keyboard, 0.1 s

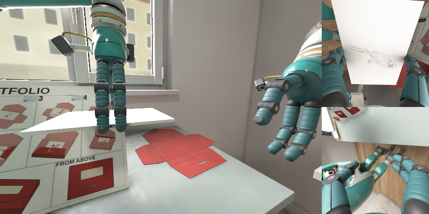R 185 72 177, -62 74 -26, 69 67 27, 80, tips 0 -49 146, 12 48 147, -12 48 147. L -94 48 227, 0 100 -1, -34 1 94, 126, tips 0 77 145, 12 -77 145, -12 -76 145. Base. Head 3 9. Camera 987, 0 16 99, 100 0 0

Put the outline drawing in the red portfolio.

L> x5 thumb 0 1 0 index 0 1 0 B 0 -2 -0.6
